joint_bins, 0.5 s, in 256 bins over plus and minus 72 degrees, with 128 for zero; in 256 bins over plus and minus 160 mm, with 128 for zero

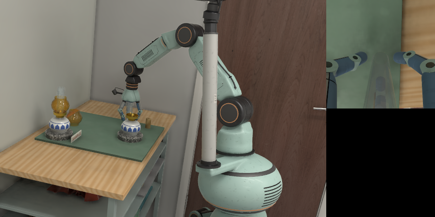R joints -15 29 92 -3 48 104, 495 134 42, 0 0 -100, 4 -100 0, 49, tips 0 -33 146, 28 16 147, -28 16 147. Torso joints 161. Base. Camera -903 1182 640, 71 -64 -29, -64 -76 12

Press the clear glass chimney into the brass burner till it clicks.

128 128 128 128 128 128 69 128 131 128 124 125 128 133 125 128 128 128 128 128
